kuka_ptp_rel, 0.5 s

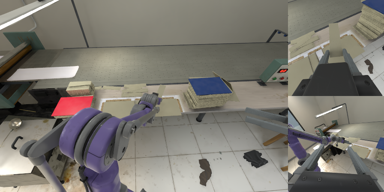R joints 14 7 91 76 107 104, 420 -55 465, -9 97 -23, 91 -1 -41, 80. L joints 19 7 130 1 37 1, 502 357 172, 69 24 -68, 33 -94 0, 45. Torso joints 304. Camera 18 53 803, 51 45 -73, 66 -75 0

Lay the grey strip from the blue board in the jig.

L: PTP_REL {A1 -1.94, A2 9.91, A3 20.87, A4 -23.13, A5 5.34, A6 32.28}
L: GRIP(35.0)
